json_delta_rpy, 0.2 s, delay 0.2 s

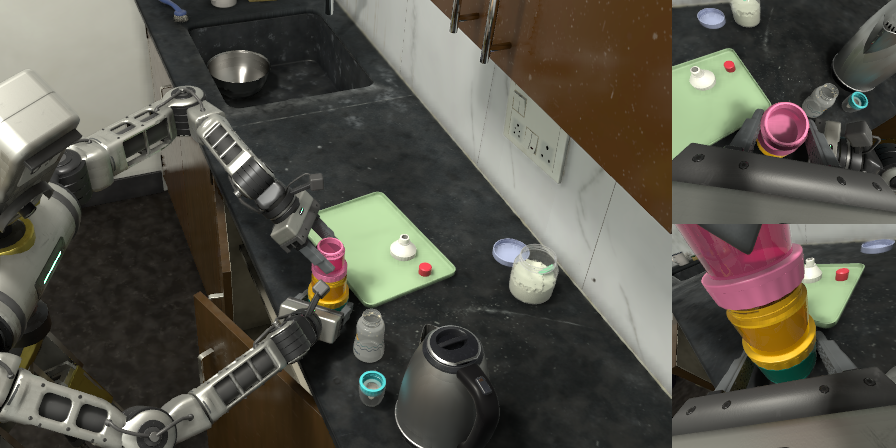R 539 219 24, 23 89 -39, 97 -25 0, 78. L 542 224 144, 70 -10 -70, -14 -99 0, 54. Base. Camera 638 -936 1207, -6 76 -65, 99 11 4

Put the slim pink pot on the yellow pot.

{"right": {"grip": 0.63}, "left": {"position": {"x": 0.0, "y": 0.0, "z": -0.9}, "grip": 0.43}}
